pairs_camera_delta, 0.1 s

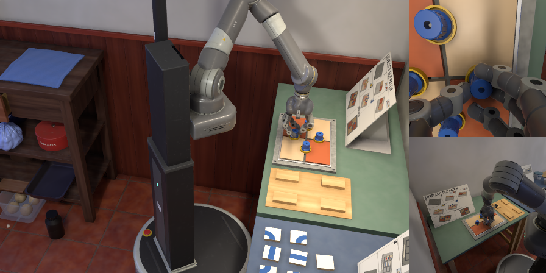R 398 -30 2167, 0 78 63, -96 -19 23, 20, tips 0 -18 174, 30 4 175, 0 25 179, -30 -3 172. Base. Camera 1390, 1 -78 -63

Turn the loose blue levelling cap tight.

position x=-1 y=-3 z=+1 rotation rx=-0.1 ry=+2.0 rz=+1.6 grip=-15 thumb thumb_x=+0 thumb_y=+19 thumb_z=-9 index index_x=+0 index_y=-3 index_z=-2 middle middle_x=+0 middle_y=-23 middle_z=-8 ring ring_x=+0 ring_y=+0 ring_z=+0 | base forward=+0 left=+0 turn_left=+0.0
